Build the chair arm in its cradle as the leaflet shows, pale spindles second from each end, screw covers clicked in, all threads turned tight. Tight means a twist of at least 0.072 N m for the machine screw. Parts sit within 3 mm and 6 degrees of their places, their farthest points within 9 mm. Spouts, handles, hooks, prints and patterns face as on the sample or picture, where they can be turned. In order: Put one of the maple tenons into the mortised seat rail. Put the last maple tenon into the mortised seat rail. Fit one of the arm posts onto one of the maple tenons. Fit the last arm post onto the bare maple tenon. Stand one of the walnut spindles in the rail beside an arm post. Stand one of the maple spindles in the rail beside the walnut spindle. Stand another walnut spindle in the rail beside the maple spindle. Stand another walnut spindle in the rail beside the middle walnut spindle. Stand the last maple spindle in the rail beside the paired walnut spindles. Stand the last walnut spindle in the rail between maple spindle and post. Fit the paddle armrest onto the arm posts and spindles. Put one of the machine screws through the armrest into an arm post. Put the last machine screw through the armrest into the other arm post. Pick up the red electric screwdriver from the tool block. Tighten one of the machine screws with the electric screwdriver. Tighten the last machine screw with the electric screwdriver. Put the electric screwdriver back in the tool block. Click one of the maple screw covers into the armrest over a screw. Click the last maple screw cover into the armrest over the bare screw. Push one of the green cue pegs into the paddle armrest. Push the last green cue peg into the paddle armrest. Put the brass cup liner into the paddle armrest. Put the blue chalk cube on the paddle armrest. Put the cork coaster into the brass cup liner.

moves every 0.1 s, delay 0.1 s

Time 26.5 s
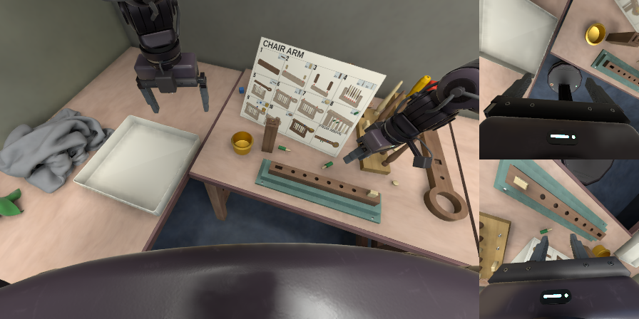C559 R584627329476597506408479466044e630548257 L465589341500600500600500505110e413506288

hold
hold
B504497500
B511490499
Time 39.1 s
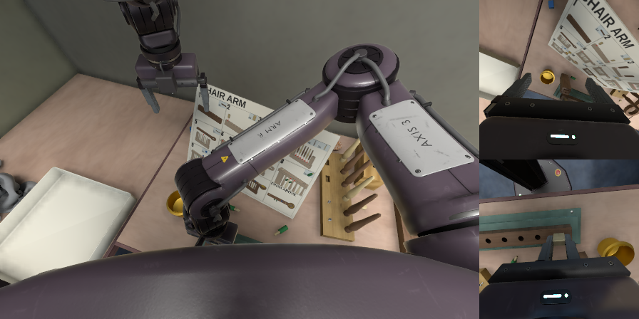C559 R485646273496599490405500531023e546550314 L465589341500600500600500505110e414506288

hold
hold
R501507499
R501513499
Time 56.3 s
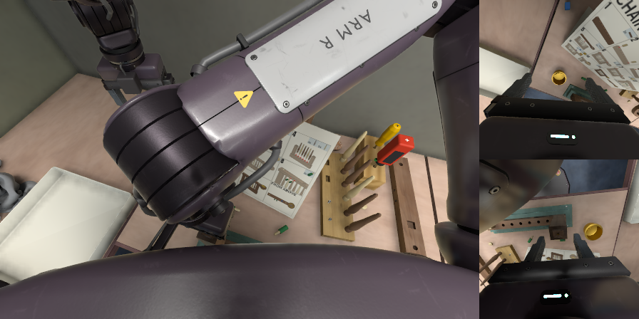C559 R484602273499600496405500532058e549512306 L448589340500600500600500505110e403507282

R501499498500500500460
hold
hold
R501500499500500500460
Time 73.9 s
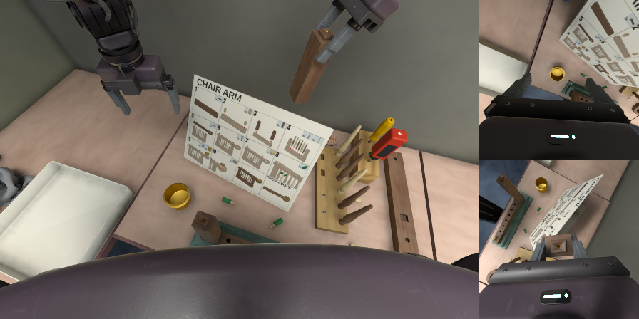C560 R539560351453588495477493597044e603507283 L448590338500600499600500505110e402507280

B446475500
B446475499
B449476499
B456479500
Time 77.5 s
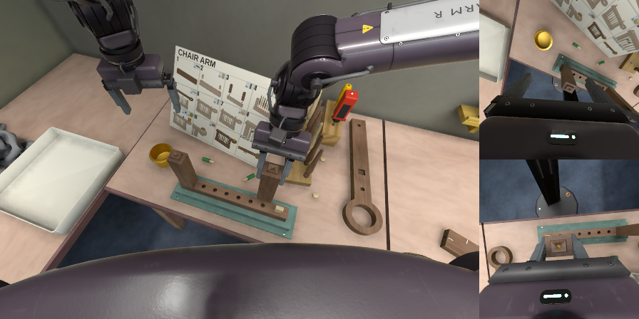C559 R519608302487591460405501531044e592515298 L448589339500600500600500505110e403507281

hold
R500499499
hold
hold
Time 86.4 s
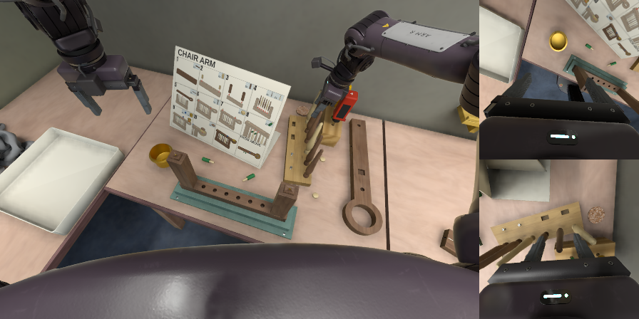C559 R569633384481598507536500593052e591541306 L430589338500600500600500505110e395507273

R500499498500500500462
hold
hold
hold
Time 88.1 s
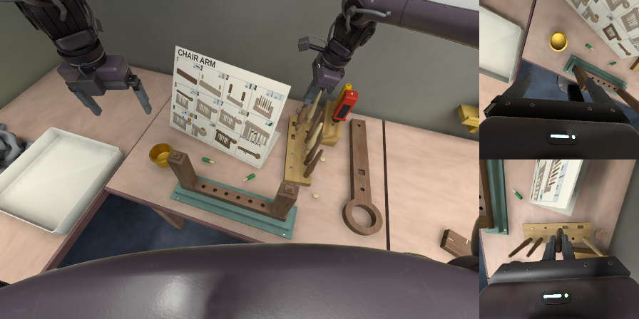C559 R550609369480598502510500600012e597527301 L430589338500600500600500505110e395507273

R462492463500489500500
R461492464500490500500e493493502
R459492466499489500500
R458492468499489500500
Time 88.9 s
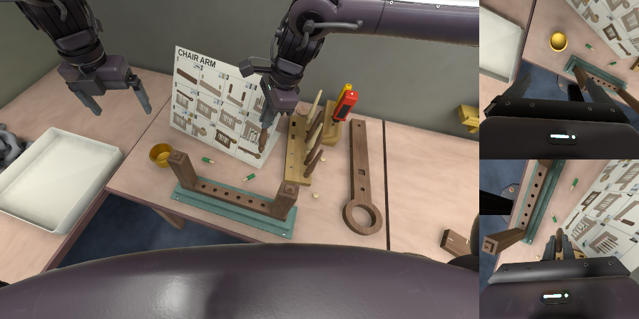C559 R515603340480598495476500597012e591522303 L430589338500600500600500505110e396507273

R454495475500489501500e466495511
R455498475499489501500
R455501475500488500500
R456505475500487500500
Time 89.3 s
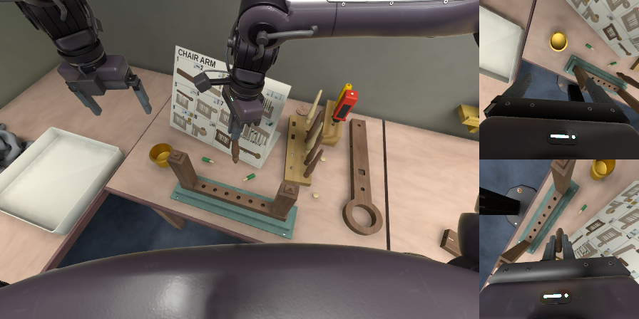C559 R494601329481598491460500592012e576520307 L431589338500600500600500505110e396507273

R457510475500485501500
R460514476500485501500
R473517482500490500500
R486518490500494500500
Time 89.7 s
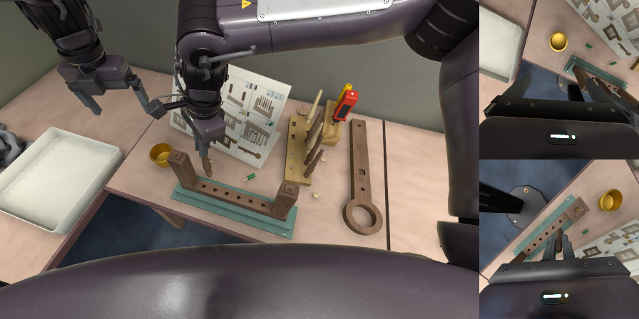C559 R475605318484598487441501580012e558521310 L431589338500600500600500505110e396507273

R496511496
Re498499500
R502499499
hold
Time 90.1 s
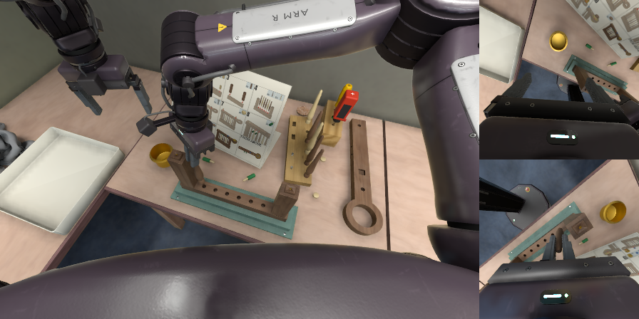C559 R471611316484598486436501577012e554523311 L431589338500600500600500505110e396507273

hold
hold
hold
hold
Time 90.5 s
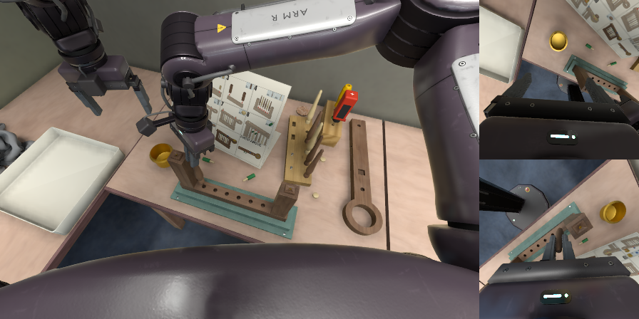C559 R471611316484598486436501577012e553523311 L431590338500600500600500505110e396507273

hold
hold
R502499499
R503499499
hold
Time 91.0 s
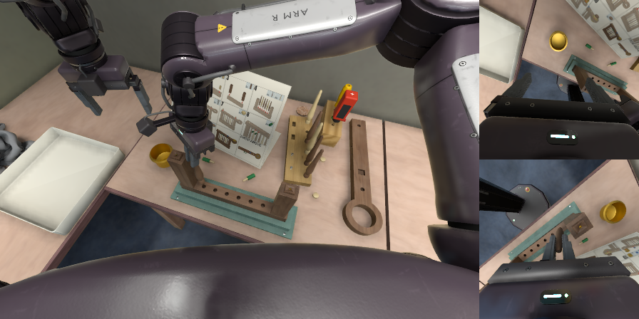C559 R471611316484598486436501577012e553523311 L431590338500600500600500505110e396507273

hold
hold
R501508499
R501516499
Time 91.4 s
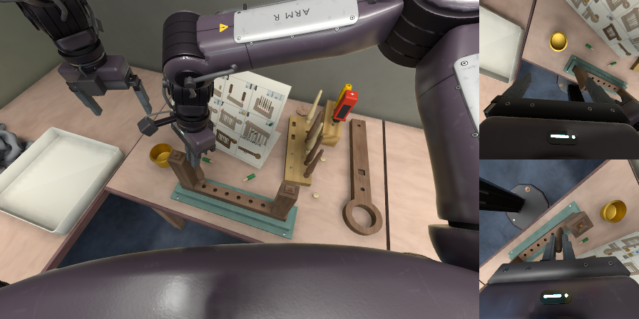C559 R471611316484598487437501577012e554523311 L431590338500600500600500505110e396507273

R501516499
R501511499
R502510498
R502509498
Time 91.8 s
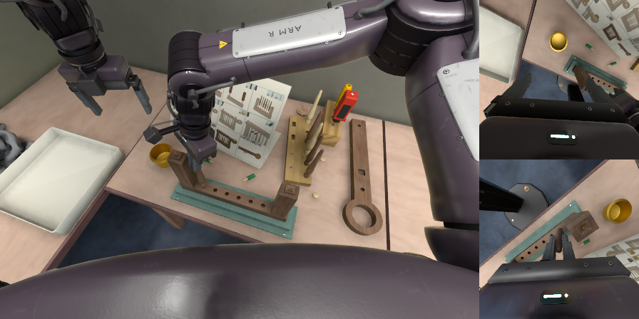C559 R471618316484598486437500577012e553527312 L431590338500600500600500505110e396507273

R502507498
R502506499
hold
hold
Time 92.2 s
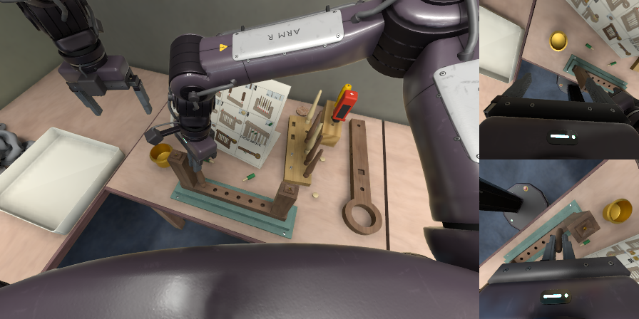C559 R471618317484598487437500577012e553528313 L431590339500600500600500505110e396507274

R502511498
R502516498
R502517498
R502516498
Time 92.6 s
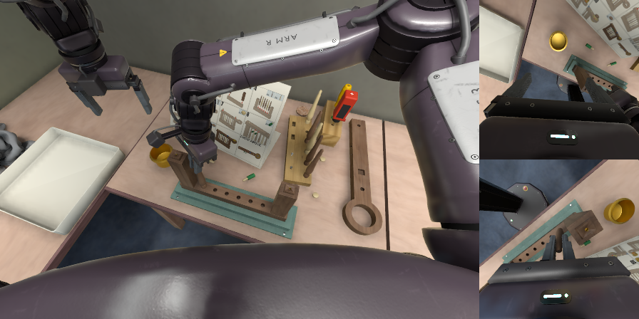C559 R471621316484598487437500577012e552529313 L431590339500600500600500505110e396507274

R503515498
R503514499
R503510499
R503507499
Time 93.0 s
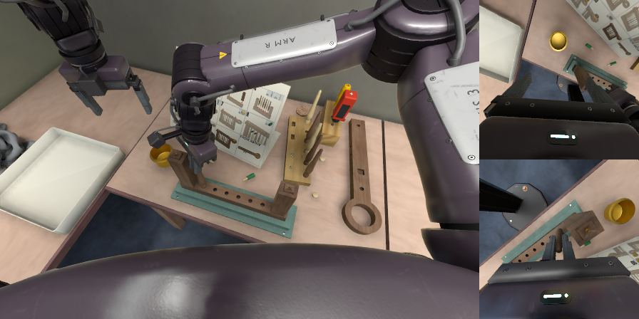C559 R471622317484598487437500577012e552530314 L430590339500600500600500505110e396507275

R503506499
hold
R503506498
hold
hold
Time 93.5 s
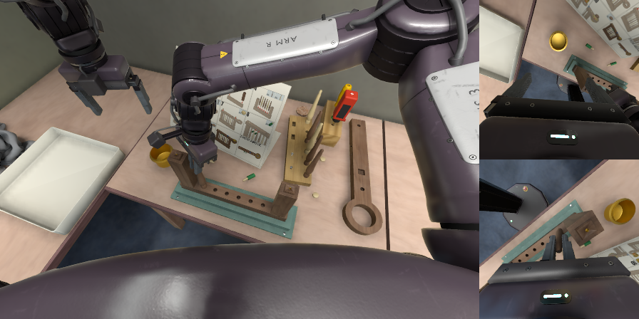C559 R471622316484598486436500577012e553530313 L431590339500600500600500505110e396507274

R503502498
R503499498
hold
R503498499
hold
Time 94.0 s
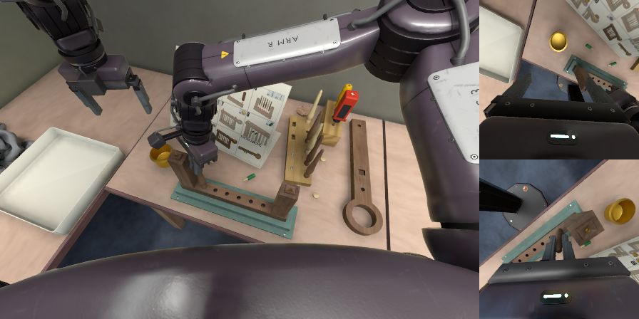C559 R471622316484598486437500577012e553530313 L431590338500600500600500505110e396507273

hold
R502498498500500499511
hold
hold
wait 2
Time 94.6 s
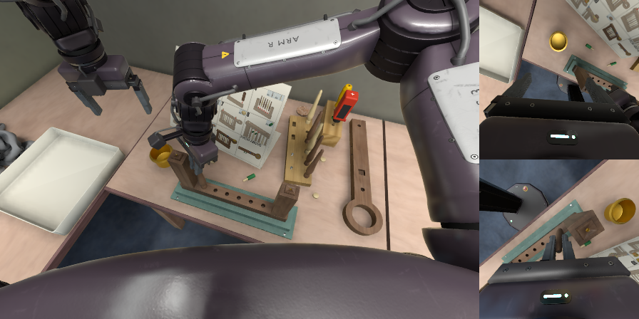C559 R471622316484598486437500577012e553530313 L431590338500600500600500505110e396507273

hold
R502498500
R507492505
R513485509
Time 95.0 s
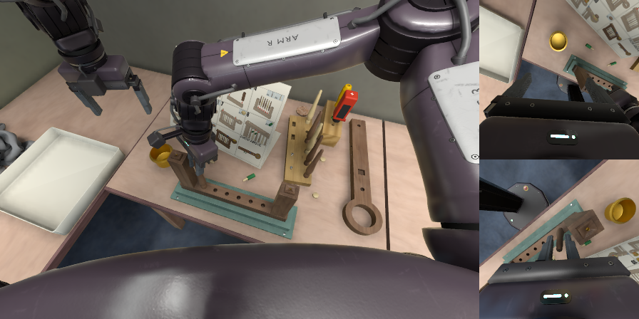C559 R472621316484598486436501577023e553529313 L431590338500600500600500505110e396507273

R515482510e510486496
R514484508e509487496
R509490504e505494498
hold
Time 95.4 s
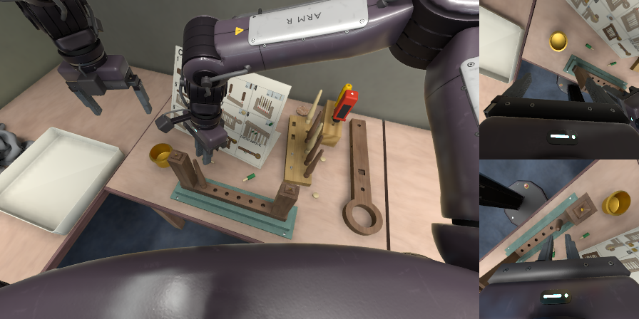C559 R477614321484598486437501577023e558524311 L431589338500600500600500505110e396507273

hold
hold
hold
hold
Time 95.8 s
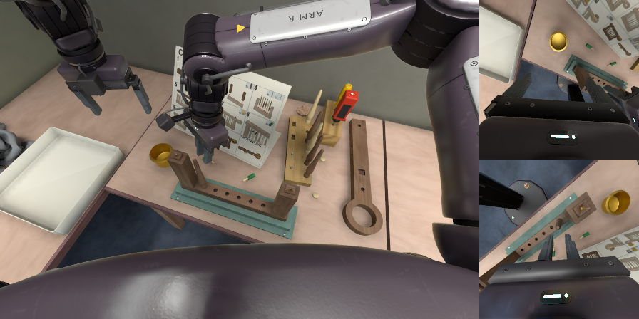C559 R477613321484598486436501577023e558524311 L431589338500600500600500505110e396507273

R512495505500505501512
R523491512500510501500
R533489518500514501500
R539488522499517501500
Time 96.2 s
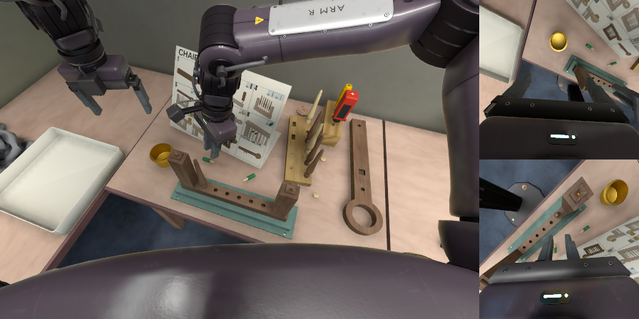C559 R484611325482598488445500583023e564523311 L431589338500600500600500505110e396507273

R542489524499518502500
R543490525499518502500
R544492526499518502500
R544494528500518501500e530501488
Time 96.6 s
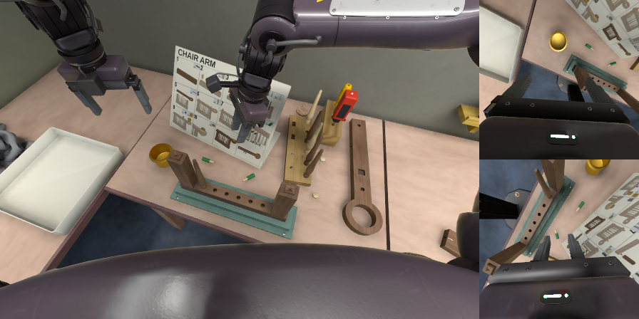C559 R502606336476597492470500595035e581524307 L431589338500600500600500505110e395507273

R544496529500518501500e526501488
R544496529500518502500e524503488
R545497528500519502500
R545497529500519501500
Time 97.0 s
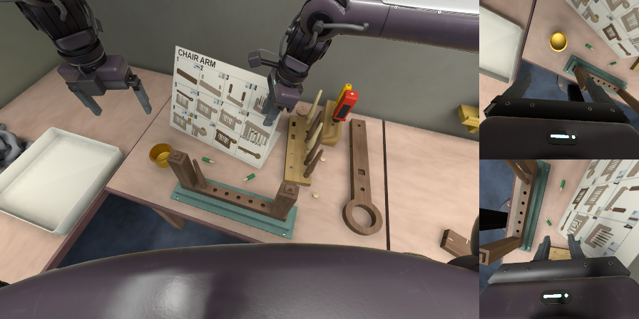C559 R521605350472596499498500600035e595525301 L430589338500600500600500505110e395507273

R545499529501518501500
R544499529501518502500
R544500529501518502500
R543501530501518501500
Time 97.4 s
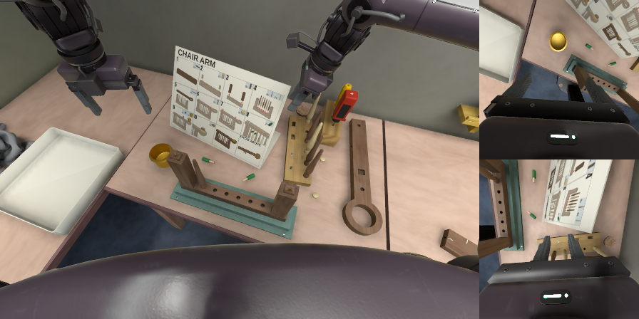C559 R541604363470595508526500597035e603528296 L430589338500600500600500505110e395507273

R541504530501518501500e501503500
R539508530501518501500
R537513531501519501500
R534519531501519501500
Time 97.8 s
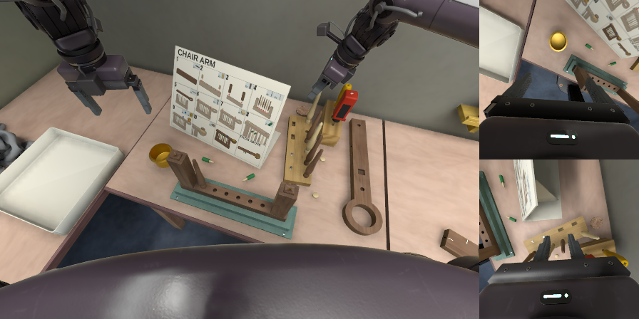C559 R559607377472595517552500586035e605530295 L430589338500600500600500505110e395507273

R531525531502518501500
R527528530502517501500
R521525525502514501500
R513519517502510500500
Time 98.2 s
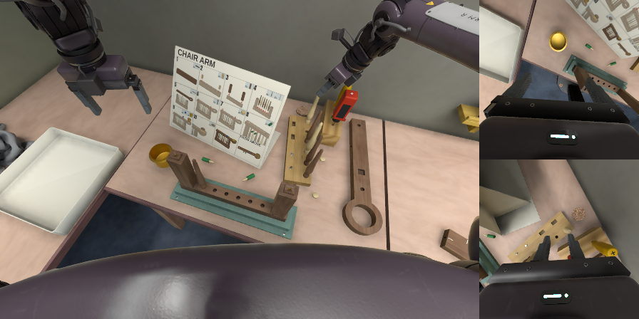C559 R572619391476594525573501569035e602537299 L430589338500600500600500505110e395507273

R506510508501506500500
hold
hold
hold
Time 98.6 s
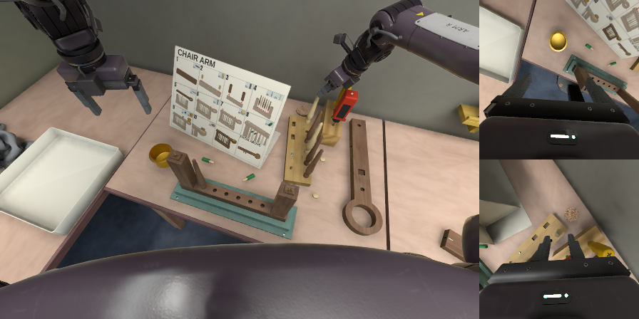C559 R575623395477593528577500563035e599541302 L430589338500600500600500505110e395507273

hold
hold
R498500499
R497499498
hold
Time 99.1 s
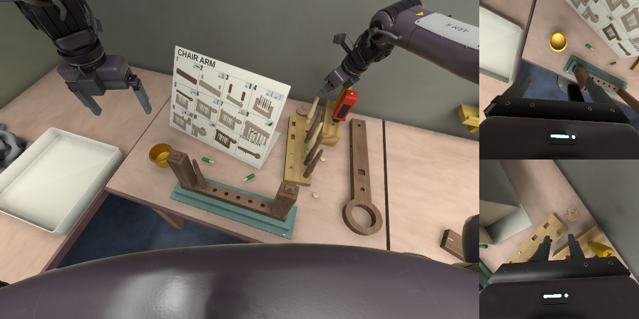C559 R574623395477593528577500563035e599541302 L430589338500600500600500505110e395507273

hold
hold
R497510502
R494521505
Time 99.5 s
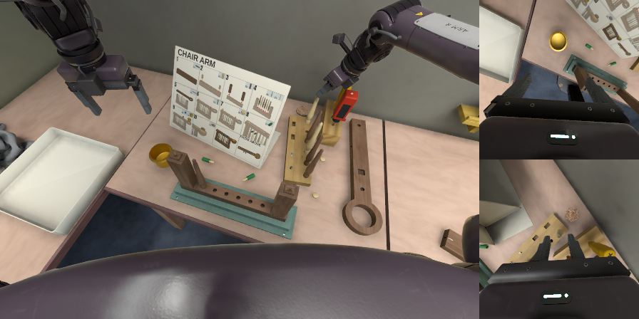C559 R574623395477593528577500563035e599541302 L430589338500600500600500505110e395507273

R494523505
R495518505
R497510501
hold
